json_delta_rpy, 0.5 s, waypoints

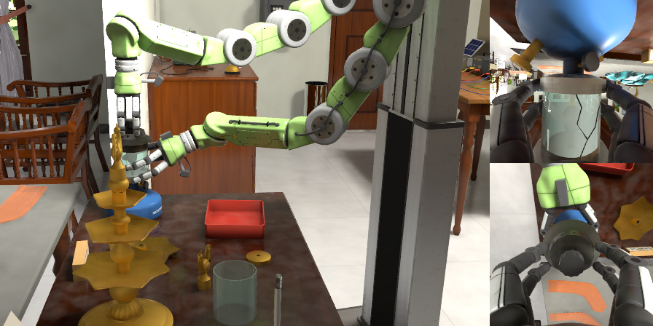R 682 -84 243, 0 0 -100, 13 99 0, 71, tips 19 -44 146, 18 43 146, -18 44 147, -18 -44 146. L 682 -85 133, 93 -2 -37, 2 100 -1, 87, tips 18 53 147, 18 -49 147, -18 -44 147, -18 44 147. Base. Camera 813 1455 633, -26 -92 -30, -96 27 1

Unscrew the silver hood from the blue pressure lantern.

{"right": {"position": {"x": 0.4, "y": 0.1, "z": -3.2}, "rotation": {"roll": 0.2, "pitch": -0.2, "yaw": -67.0}, "thumb": {"thumb_x": 0.0, "thumb_y": 0.1, "thumb_z": 0.0}, "index": {"index_x": 0.0, "index_y": 0.3, "index_z": 0.0}, "middle": {"middle_x": 0.0, "middle_y": 0.3, "middle_z": 0.0}}, "left": {"position": {"x": -0.6, "y": -0.3, "z": 0.5}, "rotation": {"roll": 0.1, "pitch": 0.0, "yaw": 0.0}, "grip": 0.57, "thumb": {"thumb_x": -0.1, "thumb_y": -18.4, "thumb_z": -0.4}, "index": {"index_x": 0.0, "index_y": 29.3, "index_z": -3.2}, "middle": {"middle_x": 0.0, "middle_y": 21.8, "middle_z": -2.9}, "ring": {"ring_x": 0.0, "ring_y": -21.9, "ring_z": -3.0}}, "base": {"forward": 0.1, "left": 0.0, "turn_left": 0.0}}
